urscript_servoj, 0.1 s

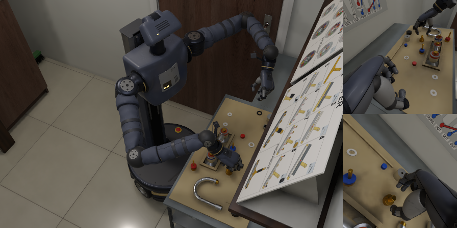R joints 71 35 -63 96 60 -72 25, 608 -100 73, 0 0 -100, 87 50 0, 43, tips 15 18 124, 23 76 125, 6 76 125, -10 40 66, -22 39 59. L joints 88 80 -82 113 117 -56 8, 456 252 140, -23 -44 -87, -88 47 0, 25, tips 16 -19 106, 16 -75 108, 6 -43 74, -10 -40 66, -21 -39 59. Torso joints 619. Base. Camera 1143 -833 1556, -49 40 -77, 69 73 -7
servoj([1.2365, 0.6116, -1.1068, 1.6726, 1.0468, -1.2647, 0.4451]) # right
rq_move(140) # right
set_thumb([0.015, 0.018, 0.124]) # right
set_index([0.023, 0.076, 0.125]) # right
set_middle([0.006, 0.076, 0.125]) # right
set_ring([-0.010, 0.040, 0.066]) # right
set_little([-0.022, 0.039, 0.059]) # right
servoj([1.5389, 1.4042, -1.4322, 1.9684, 2.0466, -0.9770, 0.1375]) # left
rq_move(189) # left
set_thumb([0.016, -0.019, 0.106]) # left
set_index([0.016, -0.075, 0.108]) # left
set_middle([0.006, -0.043, 0.074]) # left
set_ring([-0.010, -0.040, 0.066]) # left
set_little([-0.021, -0.039, 0.059]) # left
set_torso([0.619])
set_base([0.000, 0.000, 0.0000])

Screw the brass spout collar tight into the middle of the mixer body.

servoj([1.2242, 0.6126, -1.1099, 1.6726, 1.0403, -1.2527, 0.4407]) # right
rq_move(139) # right
set_index([0.023, 0.077, 0.125]) # right
set_little([-0.021, 0.039, 0.059]) # right
servoj([1.5402, 1.4022, -1.4326, 1.9682, 2.0440, -0.9781, 0.1404]) # left
rq_move(188) # left
set_base([0.000, 0.000, 0.0001])
